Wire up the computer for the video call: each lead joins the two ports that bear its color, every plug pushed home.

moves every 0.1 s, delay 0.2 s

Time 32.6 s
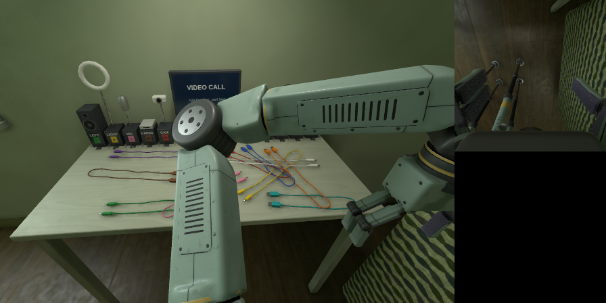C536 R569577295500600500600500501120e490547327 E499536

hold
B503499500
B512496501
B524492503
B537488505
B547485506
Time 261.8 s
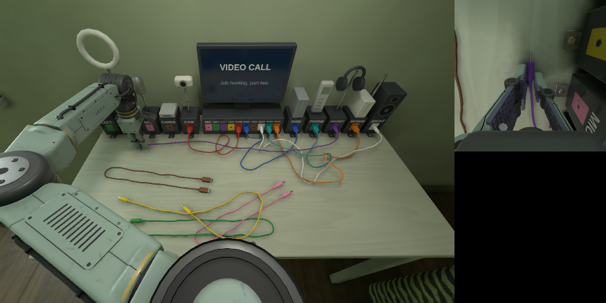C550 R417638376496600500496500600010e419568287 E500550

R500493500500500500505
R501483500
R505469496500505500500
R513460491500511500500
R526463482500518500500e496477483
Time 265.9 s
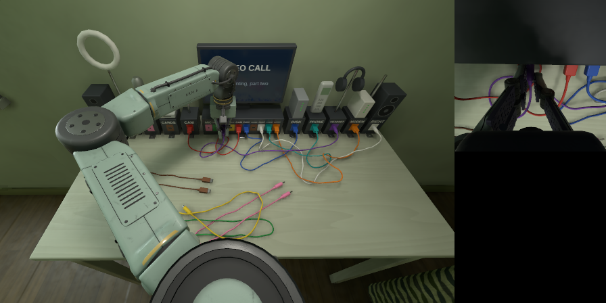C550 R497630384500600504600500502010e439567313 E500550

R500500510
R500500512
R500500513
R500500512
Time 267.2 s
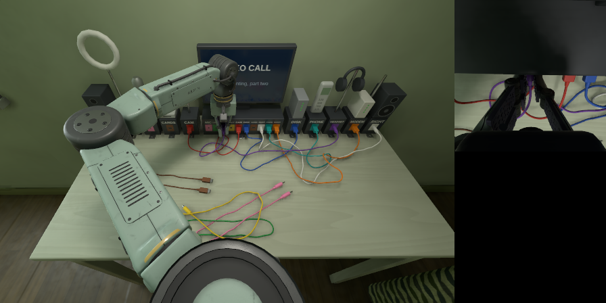C550 R497630387499600503600501502010e440567314 E500550

R500486493500502500522
R499480481500508500500
R498480470500515500500e482488480
R495487463501525499500e478491475
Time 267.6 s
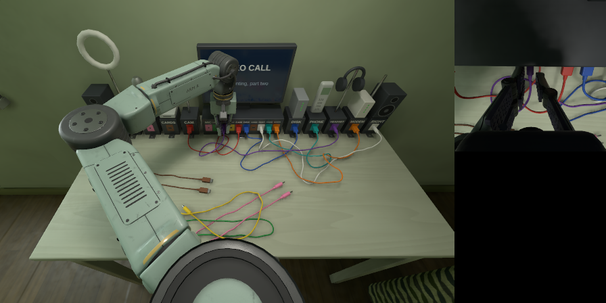C550 R497627384499600503600501499019e440566313 E500550

R492495462500534500500
R490500465500539500500
R490502467500540500500
R490502468500540499500e481507474
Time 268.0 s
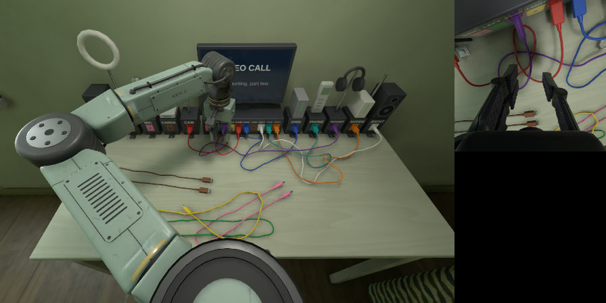C550 R494622369501600504592501461038e431563304 E500550

R490502469499540499500
R490502468499539500500
R490502467499538500500
R489502466499536499500e486509473
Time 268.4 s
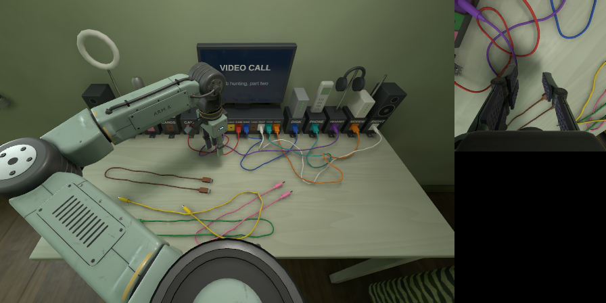C550 R490623356504600503554501416038e423567293 E500550

R489502467500532499500e486506470
R491502473500521500500
R494501481499511500500
R497501490
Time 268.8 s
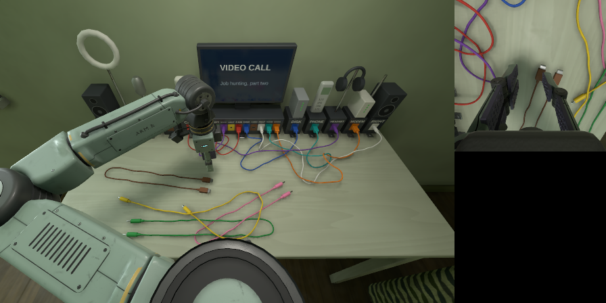C550 R485623342506600502508501400038e416570281 E500550

hold
hold
hold
R497505500500503500490
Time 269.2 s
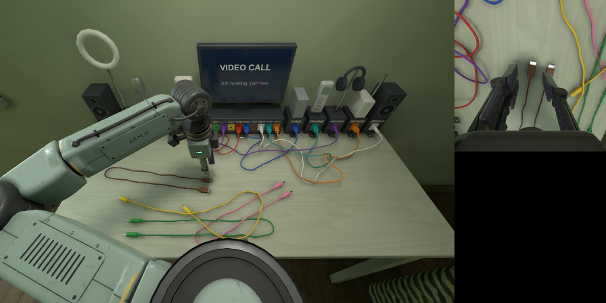C550 R484623338506600500502500400038e415572276 E500550

R493511500500506500500
R489521500500511500500
R487527500500514500500
R491526500500510500500
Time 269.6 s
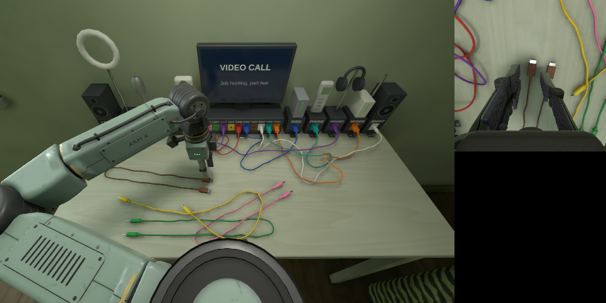C550 R482627338506600500496500400028e414573276 E500550

R496521500
R499514499e501502500
R500509499500500501484
hold
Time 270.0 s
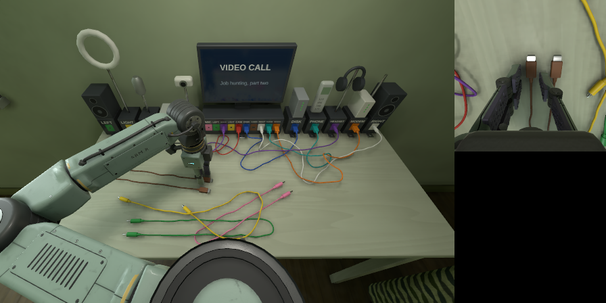C550 R479637338506600499485500401028e413580273 E500550

R500501500
hold
hold
hold
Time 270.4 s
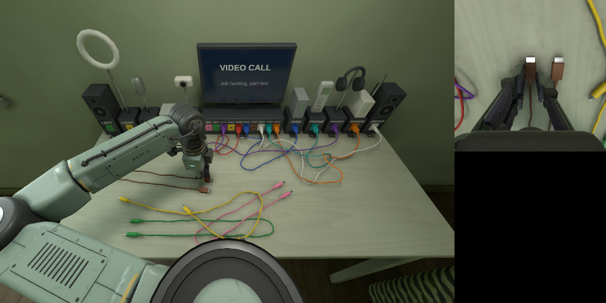C550 R479639338505600499484500401017e413580273 E500550

R500499500500500500494
R500492500
R499483501500498500500
R496471505500489500500
